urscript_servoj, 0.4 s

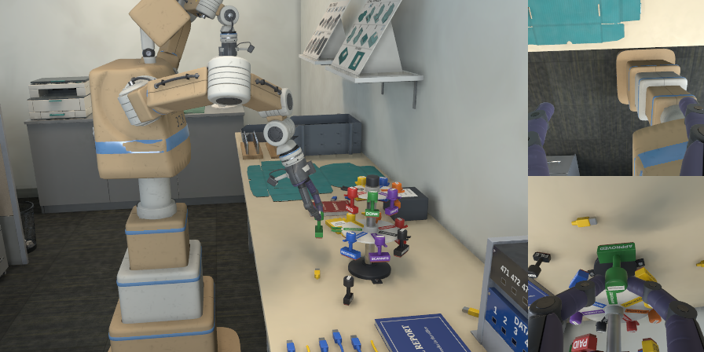R joints 113 44 -124 112 -64 -17 84, 461 -354 151, 40 -14 -91, 35 94 1, 18, tips 0 -17 146, 0 17 146. L joints 164 33 -117 120 -77 59 -101, 266 249 413, 0 0 -100, 0 -100 0, 126, tips 0 75 146, 0 -74 147. Torso joints 488. Base. Camera 218 -1570 635, 8 95 -29, 100 -9 -3
servoj([1.9720, 0.7735, -2.1726, 1.9466, -1.1154, -0.3050, 1.4704]) # right
rq_move(219) # right
set_thumb([0.000, -0.017, 0.146]) # right
set_index([0.000, 0.017, 0.146]) # right
servoj([2.8669, 0.5754, -2.0449, 2.0979, -1.3353, 1.0310, -1.7553]) # left
rq_move(0) # left
set_thumb([0.000, 0.075, 0.146]) # left
set_index([0.000, -0.074, 0.147]) # left
set_torso([0.488])
set_base([0.000, 0.000, 0.0000])

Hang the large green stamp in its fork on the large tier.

servoj([1.9775, 0.7868, -2.1737, 1.9080, -1.1336, -0.2927, 1.4732]) # right
rq_move(249) # right
set_thumb([0.000, -0.009, 0.143]) # right
set_index([0.000, 0.005, 0.142]) # right
set_base([0.000, 0.000, -0.0002])
